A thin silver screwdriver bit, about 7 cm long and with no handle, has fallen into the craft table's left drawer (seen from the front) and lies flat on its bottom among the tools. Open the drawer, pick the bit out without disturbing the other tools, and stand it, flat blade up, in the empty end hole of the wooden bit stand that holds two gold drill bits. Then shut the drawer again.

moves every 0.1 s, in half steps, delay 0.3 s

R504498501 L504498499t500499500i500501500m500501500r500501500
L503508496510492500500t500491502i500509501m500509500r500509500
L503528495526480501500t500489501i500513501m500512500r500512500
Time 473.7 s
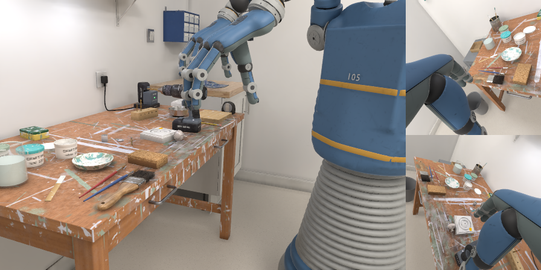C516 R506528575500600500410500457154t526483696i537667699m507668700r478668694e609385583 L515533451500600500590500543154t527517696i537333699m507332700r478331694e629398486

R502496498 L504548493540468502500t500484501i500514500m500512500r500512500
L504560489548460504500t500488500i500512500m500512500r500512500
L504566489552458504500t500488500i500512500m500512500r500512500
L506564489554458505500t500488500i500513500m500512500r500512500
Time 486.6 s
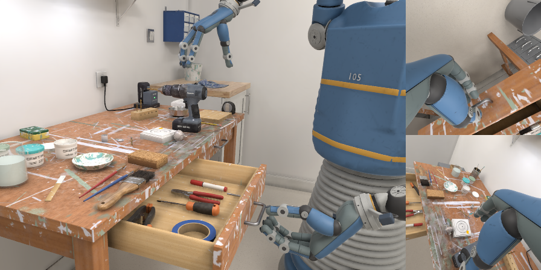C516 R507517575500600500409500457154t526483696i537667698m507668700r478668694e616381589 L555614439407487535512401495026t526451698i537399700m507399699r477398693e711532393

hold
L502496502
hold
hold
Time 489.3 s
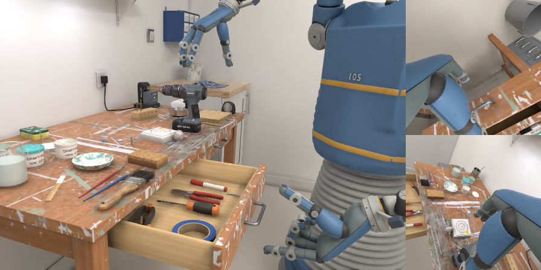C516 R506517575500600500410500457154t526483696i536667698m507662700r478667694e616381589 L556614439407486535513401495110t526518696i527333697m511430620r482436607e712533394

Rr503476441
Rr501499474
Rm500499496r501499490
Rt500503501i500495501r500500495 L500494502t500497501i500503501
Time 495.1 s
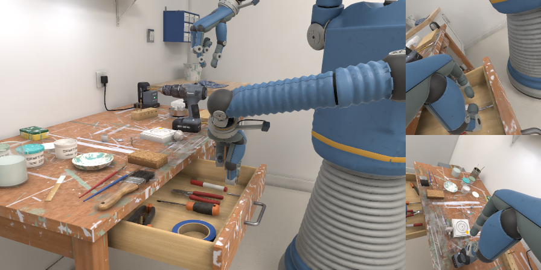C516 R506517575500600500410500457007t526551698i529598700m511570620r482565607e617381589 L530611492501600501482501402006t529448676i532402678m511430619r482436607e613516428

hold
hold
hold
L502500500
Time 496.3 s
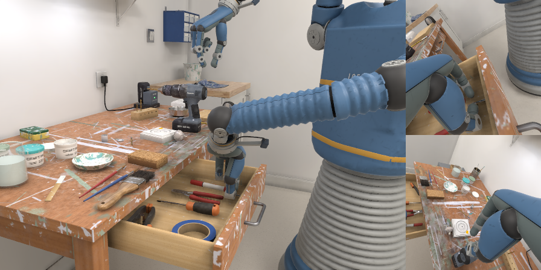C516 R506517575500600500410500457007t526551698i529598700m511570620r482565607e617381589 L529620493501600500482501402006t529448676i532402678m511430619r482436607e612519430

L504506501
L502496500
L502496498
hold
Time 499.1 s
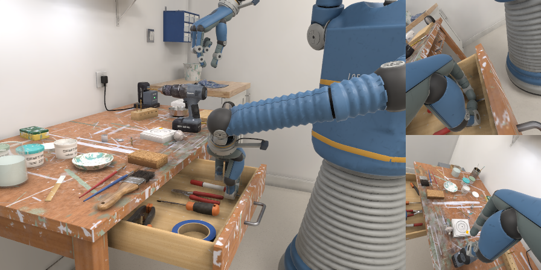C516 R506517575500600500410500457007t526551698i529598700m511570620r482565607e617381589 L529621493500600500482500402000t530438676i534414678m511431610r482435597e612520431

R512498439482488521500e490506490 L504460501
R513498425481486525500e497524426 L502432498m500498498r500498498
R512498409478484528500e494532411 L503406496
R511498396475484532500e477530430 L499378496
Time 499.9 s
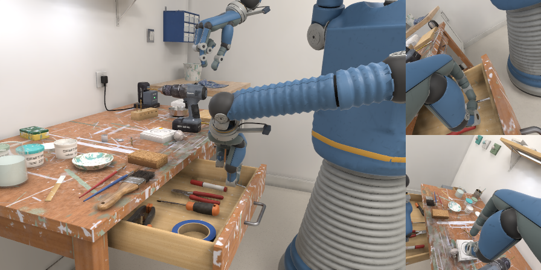C516 R507517555481596482418474449007t526551698i529598700m511570620r482565607e618383583 L529605492500600500482500402000t530438676i534414678m511428604r481432592e614510425

R524510393470480535500e379532512 L484424480514460472500
R535516399469480534500e360542516 L484432476514458472500
R545520409469480534500e347558510 L484434476514458472500
R556524417469480534500e348578484 L483434474512458472500
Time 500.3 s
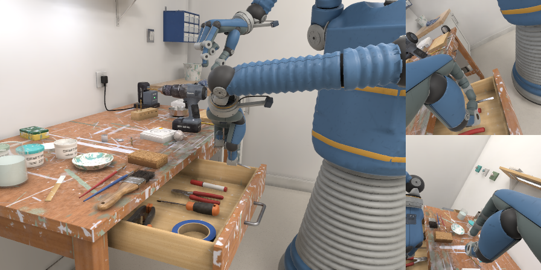C516 R509518534463586464433449447007t526551698i529598700m511570620r482565607e607386582 L528587490509599505497506400000t530438676i534414678m511428604r481432592e614504423

R565530423469478532500e350598464 L485436474512456472500
R574536427469478532500e342618462 L483436474512456472500
R577538430469478532500e342636462 L485438474514456472500
R581540431467478532500e341652470 L485438473514458472500
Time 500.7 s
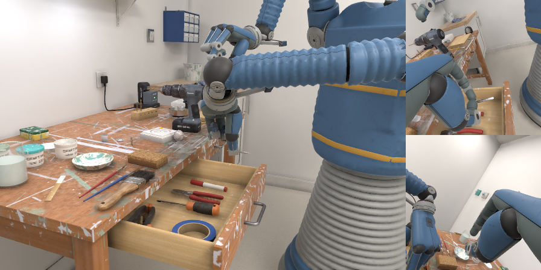C516 R514520521453573450448432449007t526551698i529598700m511570620r482565607e588395580 L526578487521597515519511402000t530438676i534414678m511428604r481432592e615502421

R579540434467478532500e347662479 L485436473514458472500
R570542435470478529500e361664492 L485436473512458472500
R552540437475482523500e381650504 L487436475512456472500
R522536441481486514500e406620520 L487436475512456472500
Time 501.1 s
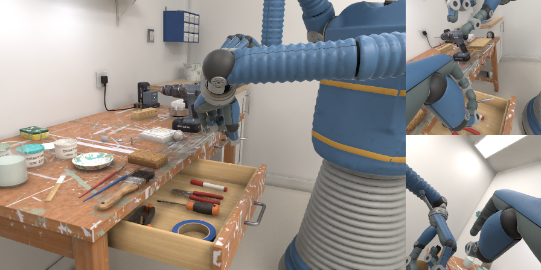C516 R527525507446552434470415457007t526551698i529598700m511570620r482565607e565415574 L524568483532590529546513412000t530438676i534414678m511428604r481432592e617500418

R500530449e429586530 L489438475513456474500
R492518468e455550530 L489438475513458474500
R495508485 L489438473513458474500
L489436473514458472500
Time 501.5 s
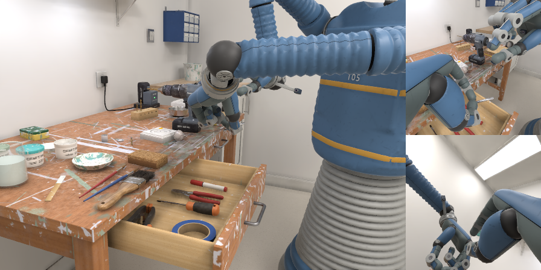C516 R532530498445540426482408464007t526551698i529598700m511570620r482565607e550435575 L521559480536584541565510424000t530438676i534414678m511428604r481432592e621496414

L491442476511460474500
R502498502500498500500 L495460485
hold
L500490500502494498500
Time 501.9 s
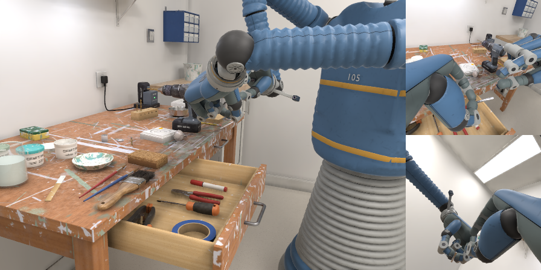C516 R531532495447538424482408466007t526551698i529598700m511570620r482565607e547438577 L519549476537575556581503442000t530438676i534414678m511428604r481432592e626493409

hold
R502496502
L502496502500500500500
hold
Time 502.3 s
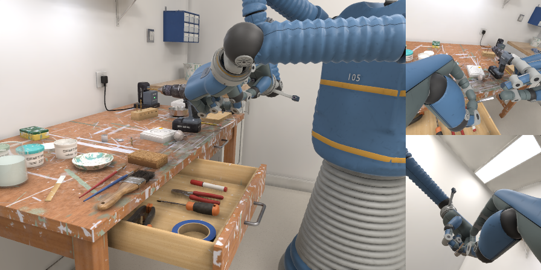C516 R531533494447538424483408465007t526551698i529598700m511570620r482565607e547438577 L519545475535571561586500450000t530438676i534414678m511428604r481432592e628492407

hold
R501496504
hold
hold
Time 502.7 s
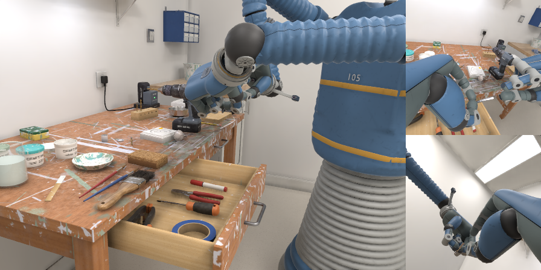C516 R531532494447538424483408465007t526551698i529598700m511570620r482565607e547437577 L519545475535571561587500450000t530438676i534414678m511428604r481432592e628492407

R498506481505508503500
R493514462511514506500
R488520451511512506500
R481524451
R475524460504504503500
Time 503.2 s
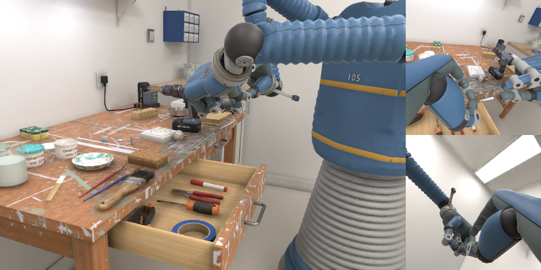C516 R531533493446539425483408465007t526551698i529598700m511570620r482565607e548438575 L519545475535571561587500450000t530438676i534414678m511428604r481432592e628492407

R474524466
R480516478
hold
hold
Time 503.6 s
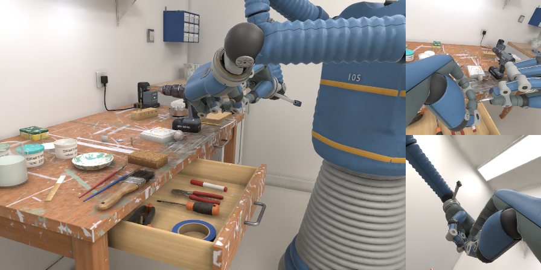C516 R527537486441541430483409462007t526551698i529598700m511570620r482565607e549441571 L519545474535571561587500450000t530438676i534414678m511428604r481432592e628492407

hold
hold
R502498502t500504500i500497500
Rt500505500
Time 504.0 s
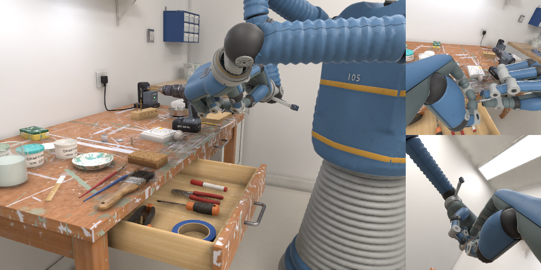C516 R525539483441540430483409462007t526551698i529598700m511570620r482565607e549442571 L519545475535571561587500450000t530438676i534414678m511428604r481432592e628492407

Ri500496500
Rt500504500i500496500
Rt500504500i500496500
Rt500504500i500496500
Rt500504500i500496500
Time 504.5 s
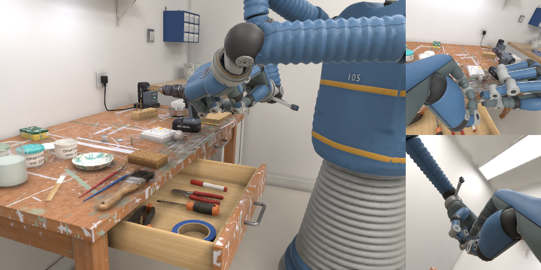C516 R525539483441541430483409461001t526555698i529595700m511570619r482565607e549442571 L519545475535571561587500450000t530438676i534414678m511428604r481432592e628492407

Rt500504500i501496500
Rt500504500i501496500
Rt500501500i500499500
Rt501505498i501495498m500500497r500500497
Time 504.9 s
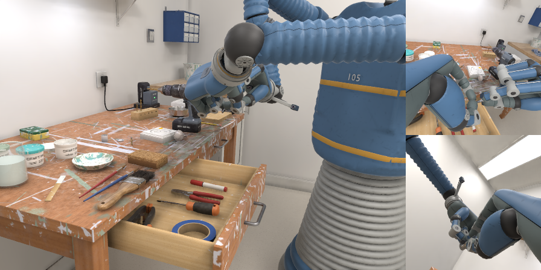C516 R525539483441541430483409461000t527560698i530590700m510570619r482565607e549442571 L519545475535571561587500450000t530438676i534414678m511428604r481432592e628492407

Rt501509496i501490496m500499495r500500495
Rt501511496i502489496m500499495r500500495
Rm500500495r500500495
Rm501500495r500500495
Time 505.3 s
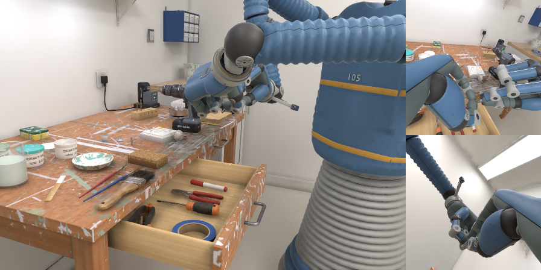C516 R525539483441541430483409461000t527562698i530588700m510570617r482565604e549442571 L519545475535571561587500450000t530438676i534414678m511428604r481432592e628492407

Rm501500495r500501495
Rm500500495r500501496
Rm500500495r500501496
Rm500500495r500501496 Lt501496498i500502499
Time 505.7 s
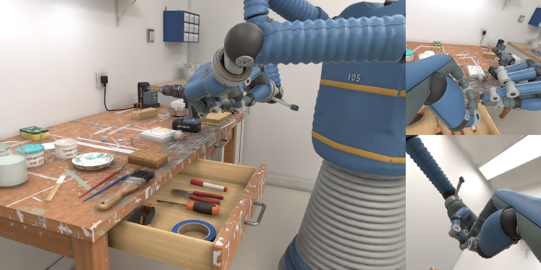C516 R525539483441541430483409461000t527562697i531588700m511569609r482565596e549442571 L519545475535571561587500450000t530438676i534414678m511428604r481432592e628492407

Lt501497499i500502500
Rm500501497r500502497 Lt500499500i500501500
Lt500501500i500499500
Rm500502498r500502498 Lt500502500i500498500
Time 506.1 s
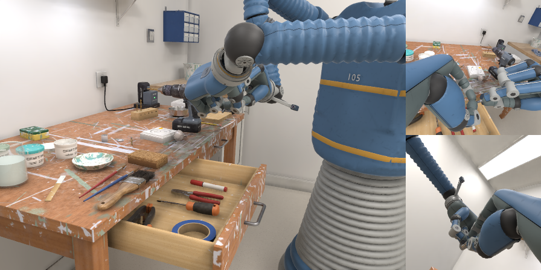C516 R525539483441541430483409461000t527562697i531588700m511569604r482567592e549442571 L519545475535571561587500450000t530438676i534414678m511428604r481432592e628492407

Lt500505500i499494500m500501502r500501502
Lt500507500i499491500m500501508r500502507
Li499492500m500499507r500503510
Lm500499507r500501509
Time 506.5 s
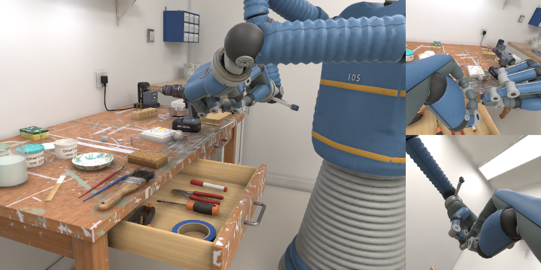C516 R525539483441541430483409461000t526562697i531588700m511572602r482569590e549442571 L519545475535571561587500450000t530442677i533410679m511429606r482433594e628492407

Lr500501506
Lm500500503r500501504
R505494507 Lm500500503
R519480526 Lm500500503
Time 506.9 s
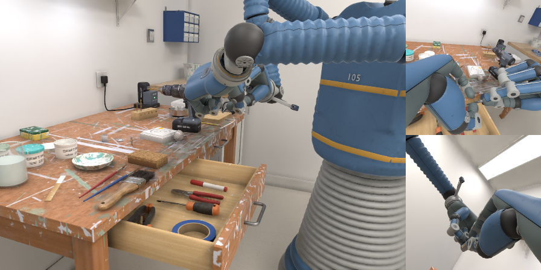C516 R525539483441541430483409461000t526562697i531588700m511572602r482569590e549442571 L519545475535571561587500450004t529446676i532404679m511428614r482435604e628492407

R534462552500500498500 Lm500500503
R528448583504504491500 L503496505m500501502
R507440606506510483500 Lm500501502
R469442624510516471500
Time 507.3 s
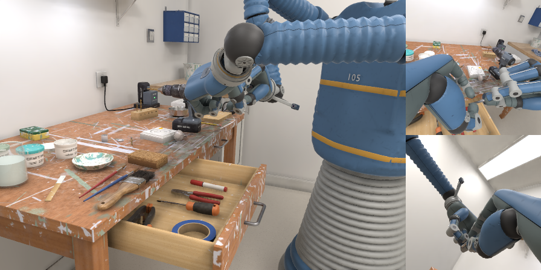C516 R528536488441541430483409461000t526562697i531588700m511572602r482569590e549440572 L518545475535571561587500450004t529446676i532404679m511429618r482436606e628492407

R438444636514522462500 L501498504498502502500
R416446642515524456500 L505506513494516511500
R412446643515526454500 L511514525490534520500
R412448643515526454500t502510497 L516522532486546530500
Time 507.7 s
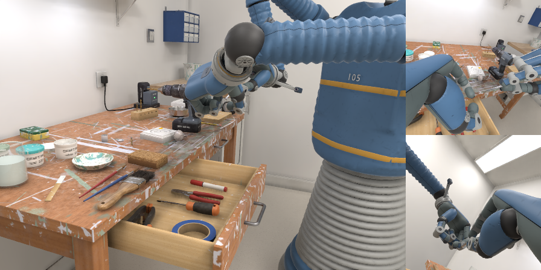C516 R525529504442551437469414459000t526562697i531588700m511572602r482569590e550424588 L519545475535571561586500450004t529446676i532404679m511430619r482436606e628492407

R414448644517528455500 L517526536483552533500
R412448643517528455500 L519526537483556535500
R409448647518530453500 L521526537482556537500
R407452648518530453500 L523528537482558537500
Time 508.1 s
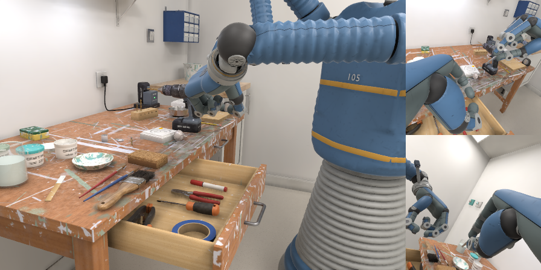C516 R511523526450570449444429458000t527562697i531588700m511572602r482569590e561403618 L520549478536579549574507433004t529446676i532404679m511430619r482436606e623493411

R404454650517530455500 L523528537482558537500
R402462652517528458500 L523528535483558535500
R400468653516526462500 L524528531483556535500
R400476653517524467500 L525526528482556537500
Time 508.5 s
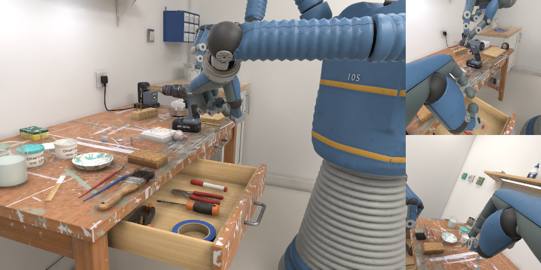C516 R497518550465585462422451462000t527562697i531588700m511572602r482569590e580390643 L523554483531590530547513413004t530446676i532404679m511430619r482436606e618493416

R400482653517524469500 L528526524482558537500
R400486653517524469500 L529524518482558537500
R398486651517524469500 L531522510483558535500
R398488653517524469500 L535524501480554537500
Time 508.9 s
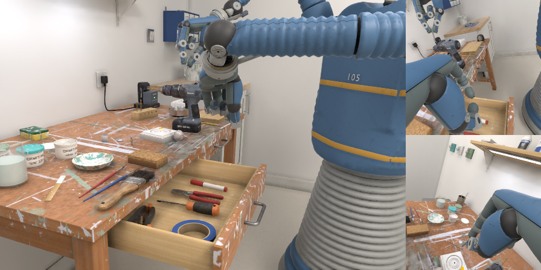C516 R482516574481594472409472469000t527562697i531588700m511572602r482569590e588388654 L526560486518598513516510402004t530446676i532404679m511430619r482436606e616492418

R398490653516522471500 L539528488478550540500e526498475
R398498653516522471500 L548528467475546544500e546500454
R398506651516522471500 L552528445474542546500e568498438
R398524649518522473500e393562462 L556524426474542548500
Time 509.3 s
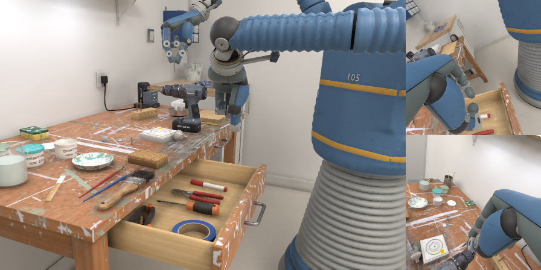C516 R467515599498598480403493478000t527562697i531588700m511572602r482569590e585390655 L530564487498600498484498401004t530446676i532404679m511430619r482436606e617490416

R401540645515518477500e388580471 L559522412474540548500
R406562640514516480500e384598487 L560522404474540548500
R411578635511512486500e385608503 L559520402474540548500
R415590630510510490500t503510497i501491497e387618512 L557520401472540547500
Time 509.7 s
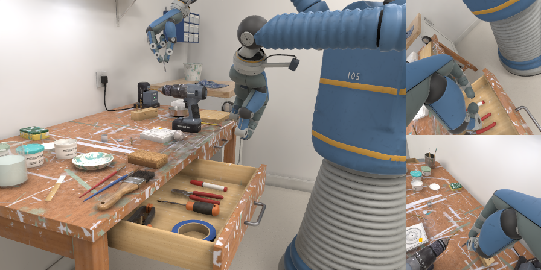C516 R452518623514598486401512489000t527562697i531588700m511572602r482569590e571398653 L536569476469594486466475409004t530446676i532403679m511430619r482436606e631488405

R417602626510510492500e389630512 L559524402472540545500
R426610616510510492500 L558530406472540545500
R435614601509508494500 L555534409472540547500
R453610572 L553546421472540547500
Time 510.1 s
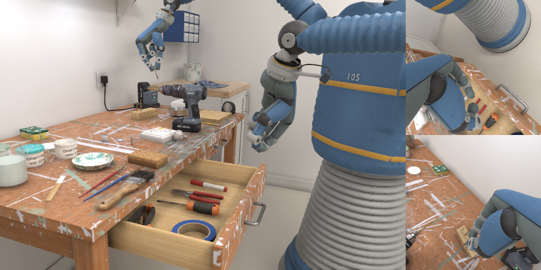C516 R437533646525596489403524496000t527562697i530588699m511572602r482569590e555415656 L543572458438576482457448426004t530446676i532403679m511430619r482436606e651489392

R471604543505504503500 L551554431472540547500
R486596520 L546562444472538547500
R494590507 L544568456472538547500
R498568500 L539576469472540549500
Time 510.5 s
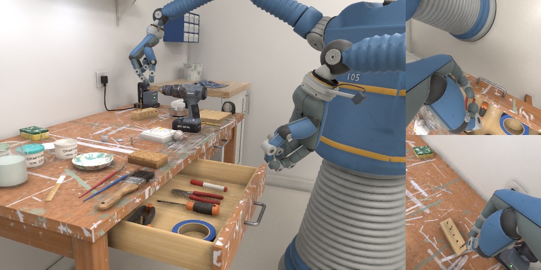C516 R430549658529595490404529499000t527562697i530588699m511572602r482569590e543434658 L548578447419557487460429442004t530446676i532403679m511430619r482436606e675493385

R500542498 L537582479472540549500
L533586486472538547500
R500502498 L534586495475536544500
L529580498476534538500
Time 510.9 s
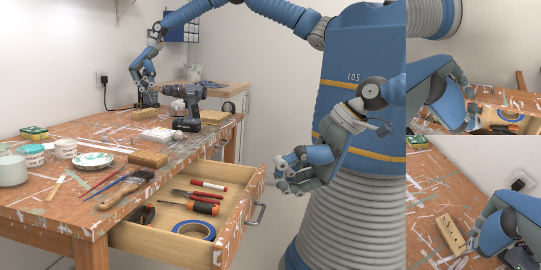C516 R430561659528596491404528500000t527562697i530588699m511572602r482569590e540440659 L553588441405531498472411463004t530446676i532403679m511430619r482436606e693500383

L527570499481528533500
L520560500484524527500
L518554500485520523500
R502496498 L515552499485518522500
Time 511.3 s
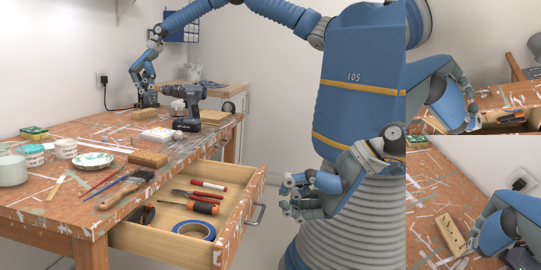C516 R429562659526596491404527500000t527562697i530588699m511572602r482569590e540440659 L556599441401508514489403479004t530446676i532403679m511430619r482436606e703510385

L515548499488516520500
L511544498490516520500
L511542498490514518500
L509542498488514518500
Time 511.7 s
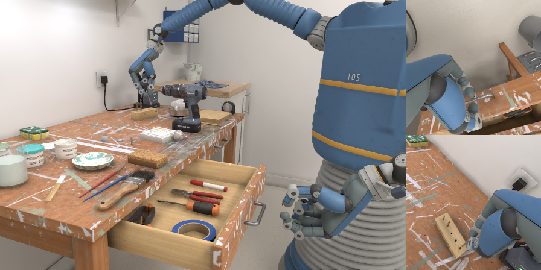C516 R429562659526596491404526500000t527562697i530588699m511572602r482569590e540440659 L559606442403497525500401488004t530446676i532403679m511430619r482436606e709519388

L511540496488512518500
L509532494
hold
L503508495499500504500
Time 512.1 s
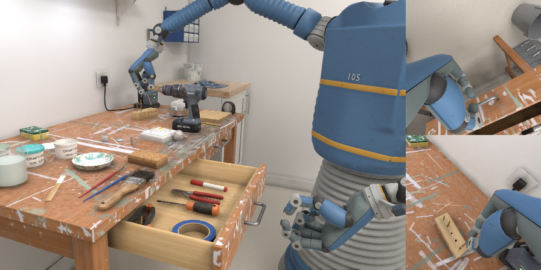C516 R429562658526596491404526500000t527562697i530588699m511572602r482569590e540440659 L560613443407487535511401494004t530446676i532403679m511430619r482436606e715530393

hold
hold
L502498498500498500500
hold
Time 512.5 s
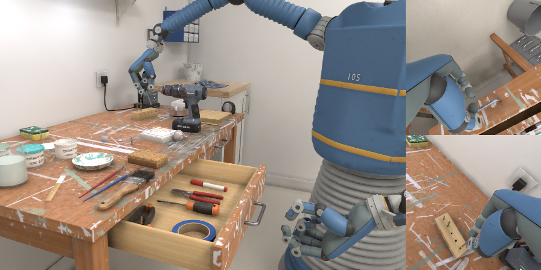C516 R429562658526596491404526500000t527562697i530588699m511572602r482569590e540440659 L561615442408486536513401495004t530446676i532403679m511430619r482436606e717535395

hold
hold
hold
R505494497
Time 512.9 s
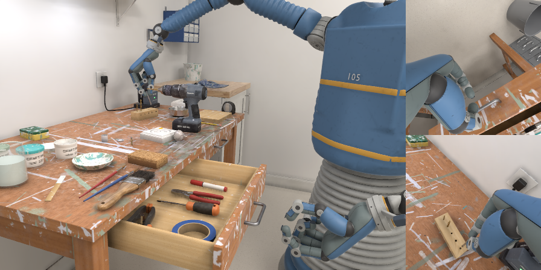C516 R429562658526596491404526500000t527562697i530588699m511572602r482569590e540440658 L561615442408486536513401495004t530446676i532403679m511430619r482436606e718535396

R505492495
hold
hold
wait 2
R504498501
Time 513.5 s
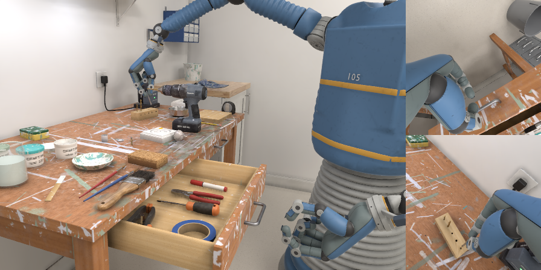C516 R429562658526596491403526500000t527562697i530588699m511572602r482569590e540439658 L561615442408486536513401495004t530446676i532403679m511430619r482436606e718535395

R506502501
R508506500
R510508500
R510508500
R510506500
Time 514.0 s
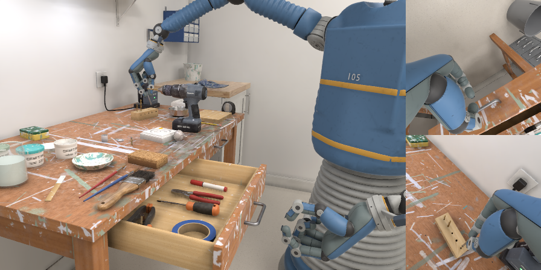C516 R430563658526596491404526500000t527562697i530588699m511572602r482569590e540440658 L561615442408486536513401495004t530446676i532403679m511430619r482436606e718535395

R508506500
R506506501
R504504501
R502502500
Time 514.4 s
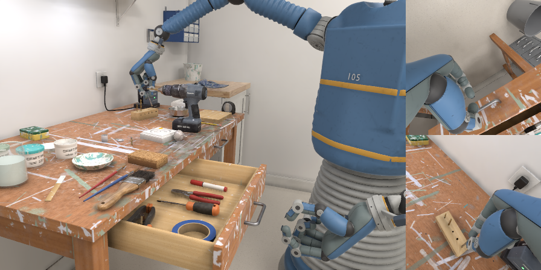C516 R431565658526596491404526500000t527562697i530588699m511572602r482569590e540440659 L561615442408486536513401495004t530446676i532403679m511430619r482436606e718535395

R502500500500500500500
hold
R502500500
hold
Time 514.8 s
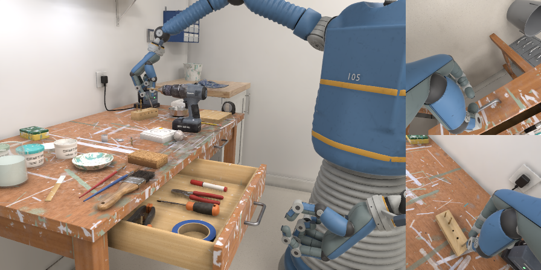C516 R431566659526596491404526500000t527562697i530588699m511572602r482569590e540441659 L561615442408486536513401495004t530446676i532403679m511430619r482436606e718535395

R502500500
R502500498
R502500498
R502500498
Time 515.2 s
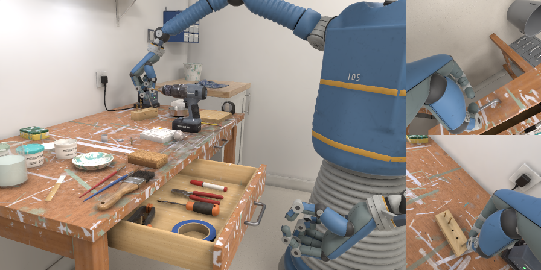C516 R431567659527596491404527500000t527562697i530588699m511572602r482569590e539441659 L561615442408486536513401495004t530446676i532403679m511430619r482436606e718535395

R502500500
hold
R504500501
hold
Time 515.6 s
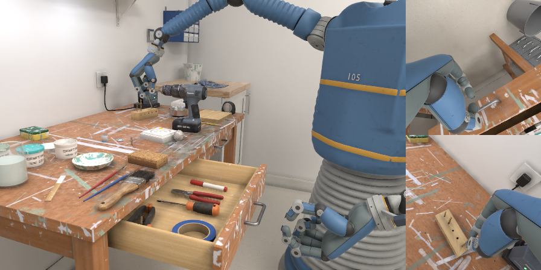C516 R430567659527596491404527500000t527562697i530588699m511572602r482569590e539442659 L561615442408486536513401495004t530446676i532403679m511430619r482436606e718535395

R502500500
hold
R502500500 L502498500
R504502501
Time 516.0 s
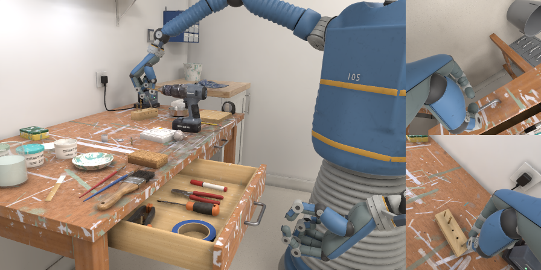C516 R430568659526596491404527500000t527562697i530588699m511572602r482569590e539442659 L561615442408486536513401495004t530446676i532403679m511430619r482436606e718535395

R504496499
hold
hold
hold
